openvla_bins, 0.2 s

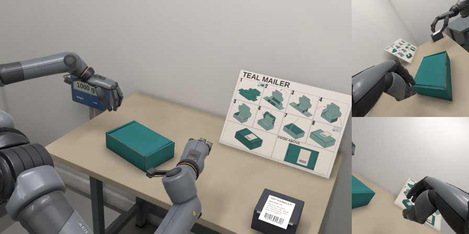R 57 121 1162, 14 28 95, 35 -91 21, 28, tips 17 24 123, 25 69 125, 6 69 124, -15 70 121. L -240 -38 1440, 22 90 38, -97 18 16, 4, tips 17 -37 124, 24 -57 125, 6 -57 124, -13 -57 121. Base. Camera 801, 5 -88 -48

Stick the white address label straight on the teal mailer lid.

150 147 103 135 133 123 74 128 128 128 128 128 128 128 128 128 128 128 128 129 128 127 128 128 128 10 128 128 128 128 128 128 128 128 128 128 128 128 128 128 128
